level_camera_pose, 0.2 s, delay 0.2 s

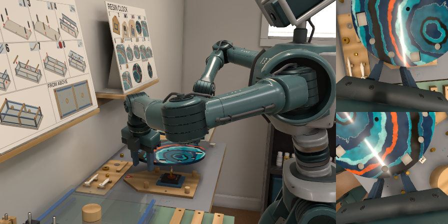R 85 405 1245, -23 96 -16, -81 -10 58, 46. L -67 401 1027, 6 96 28, 84 10 -54, 45. Base. Camera 482, 1 22 97, 100 -2 0
R521601561477596484419490558046 L483600507506596528584510446045 B500500500

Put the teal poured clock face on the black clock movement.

R524602544474595484424490564045 L486602496510595529580510441045
